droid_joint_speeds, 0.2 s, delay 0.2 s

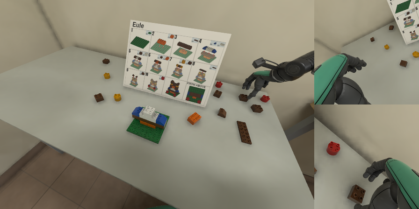R joints 135 88 -120 97 67 -58 42, 564 -523 50, 0 0 -100, 90 -43 0, 57, tips 15 11 124, 23 83 126, 6 82 125, -10 40 66, -21 39 59. L joints 122 70 -58 106 91 -99 27, 498 299 333, 0 -1 -100, -99 17 0, 96, tips 15 12 123, 21 -106 124, 4 -106 125, -13 -107 122, -28 -104 102. Torso joints 116. Base. Head -9 29. Camera 222 -14 383, 67 -14 -73, -15 -99 5

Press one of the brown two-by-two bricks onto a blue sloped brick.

[-0.12, 0.00, -0.04, -0.02, -0.03, 0.17, 0.01, 0.53, 0.000, 0.005, 0.000, 0.000, -0.010, 0.004, 0.000, -0.006, 0.000, 0.000, 0.000, 0.000, 0.000, 0.000, 0.000, 0.00, 0.00, 0.00, 0.00, 0.00, 0.00, 0.00, 0.00, 0.000, 0.000, 0.000, 0.000, 0.000, 0.000, 0.000, 0.000, 0.000, 0.000, 0.000, 0.000, 0.000, 0.000, 0.000, 0.000, 0.000, 0.000, 0.00, 0.00, 0.00]
